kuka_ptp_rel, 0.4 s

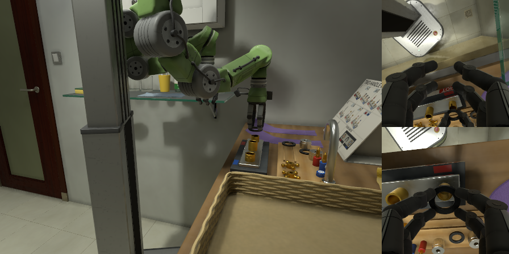R joints -36 -4 39 73 127 139 101, 419 47 108, 0 0 -100, 48 88 0, 28, tips 19 -22 146, 18 22 147, -18 22 146, -18 -24 147. L joints -10 -61 58 121 74 -164 -51, 244 170 190, 0 0 -100, 70 71 0, 24, tips 18 20 147, 18 -20 147, -18 -20 147, -18 20 147. Torso joints 834. Base. Camera 92 -827 345, 8 96 -26, 100 -8 -1

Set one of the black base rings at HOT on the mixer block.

R: PTP_REL {A1 0.29, A2 2.13, A3 -5.79, A4 -0.51, A5 5.22, A6 -6.91, A7 4.11}
R: GRIP(13.0)
L: GRIP(24.0)
